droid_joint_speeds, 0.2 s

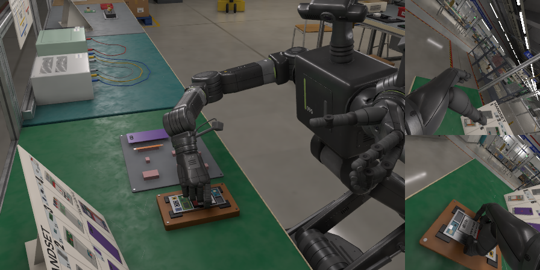R joints 90 6 -81 69 102 -61 -33, 515 133 19, -7 5 -100, 0 100 5, 25, tips 16 19 106, 16 75 108, 7 44 65, -10 42 58, -22 41 53. L joints 17 76 46 133 41 -95 133, 417 495 381, 99 -6 -15, -4 -99 11, 96, tips 15 12 123, 21 -106 124, 4 -106 125, -13 -107 122, -28 -104 102. Torso joints 179. Base. Camera 752 903 665, -26 -84 -48, -96 30 0

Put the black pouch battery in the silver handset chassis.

[0.01, -0.05, -0.01, -0.08, 0.03, -0.07, 0.00, 0.89, 0.000, 0.000, 0.000, 0.000, 0.000, 0.000, 0.000, 0.000, 0.000, 0.000, 0.000, 0.000, 0.000, 0.000, 0.000, 0.00, 0.00, 0.00, 0.00, 0.00, 0.00, 0.00, 0.00, 0.000, 0.000, 0.000, 0.000, 0.000, 0.000, 0.000, 0.000, 0.000, 0.000, 0.000, 0.000, 0.000, 0.000, 0.000, 0.000, 0.000, 0.000, 0.00]
